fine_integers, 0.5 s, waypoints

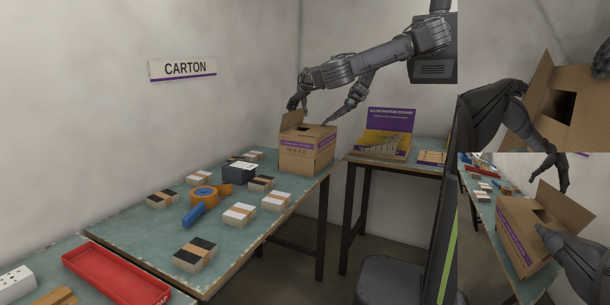R 382 -85 188, -13 25 -96, 89 45 -1, 24, tips 47 87 63, 22 121 81, 5 127 88, -14 120 83, -33 103 71. L 543 62 273, 0 1 -100, -75 66 0, 81, tips 13 18 99, 16 -99 98, 3 -98 101, -10 -98 97, -24 -95 80. Base. Camera 81 1410 531, 52 -80 -30, -85 -53 -4
38240,-8545,18770,-15181,-24549,-2055,2426,4677,8717,6270,2234,12127,8083,459,12678,8777,-1383,12028,8305,-3327,10305,7148,54349,6235,27304,-12869,28585,52,8060,1285,1812,9869,1587,-9931,9827,315,-9784,10073,-1035,-9804,9710,-2357,-9537,8010,0,0,0

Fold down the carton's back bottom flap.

37879,-8608,17884,-15108,-24115,-1424,2192,4779,8687,6273,2236,12241,7992,-32,12232,9242,-1883,10828,9405,-3323,10294,7184,49609,6746,23102,-12832,28662,7,8060,1276,1832,9856,1866,-9355,10060,316,-9789,10067,-1031,-9809,9679,-2348,-9581,8069,2,-3,-1
